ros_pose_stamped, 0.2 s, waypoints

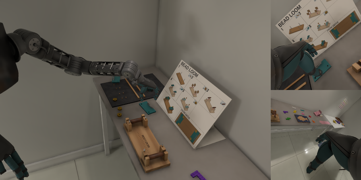R 433 -155 298, 0 0 -100, 100 0 0, 96, tips 15 -12 123, 24 105 124, 6 106 125, -10 40 66. L 489 605 99, -1 1 -100, -68 -73 0, 62, tips 15 -8 125, 24 -85 126, 6 -85 126, -10 -40 66. Base. Camera 971 -333 866, -43 71 -56, 85 52 0
right_pose: {position: {x: 0.4328, y: -0.1546, z: 0.2977}, orientation: {x: 0.707, y: 0.707, z: 0.000, w: 0.000}}
right_gripper: {position: 0.0960}
right_thumb: {thumb_x: 0.0150, thumb_y: -0.0123, thumb_z: 0.1230}
right_index: {index_x: 0.0237, index_y: 0.1054, index_z: 0.1243}
right_middle: {middle_x: 0.0061, middle_y: 0.1063, middle_z: 0.1253}
right_ring: {ring_x: -0.0102, ring_y: 0.0400, ring_z: 0.0664}
left_pose: {position: {x: 0.4894, y: 0.6049, z: 0.0987}, orientation: {x: -0.930, y: 0.367, z: 0.005, w: 0.004}}
left_gripper: {position: 0.0624}
left_thumb: {thumb_x: 0.0152, thumb_y: -0.0078, thumb_z: 0.1245}
left_index: {index_x: 0.0238, index_y: -0.0851, index_z: 0.1257}
left_middle: {middle_x: 0.0064, middle_y: -0.0853, middle_z: 0.1255}
left_ring: {ring_x: -0.0100, ring_y: -0.0405, ring_z: 0.0658}
base: {forward: 0.0000, left: 0.0000, turn_left: 0.000}

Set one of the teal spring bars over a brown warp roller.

right_pose: {position: {x: 0.4325, y: -0.1546, z: 0.2976}, orientation: {x: 0.707, y: 0.707, z: 0.000, w: 0.000}}
right_thumb: {thumb_x: 0.0149, thumb_y: -0.0120, thumb_z: 0.1231}
right_index: {index_x: 0.0231, index_y: 0.1056, index_z: 0.1243}
right_middle: {middle_x: 0.0059, middle_y: 0.1063, middle_z: 0.1253}
right_ring: {ring_x: -0.0102, ring_y: 0.0400, ring_z: 0.0663}
left_pose: {position: {x: 0.4834, y: 0.6130, z: 0.0867}, orientation: {x: -0.941, y: 0.338, z: 0.002, w: 0.007}}
left_gripper: {position: 0.0628}
left_thumb: {thumb_x: 0.0153, thumb_y: -0.0083, thumb_z: 0.1244}
left_index: {index_x: 0.0237, index_y: -0.0855, index_z: 0.1257}
left_middle: {middle_x: 0.0064, middle_y: -0.0857, middle_z: 0.1255}
left_ring: {ring_x: -0.0100, ring_y: -0.0405, ring_z: 0.0659}
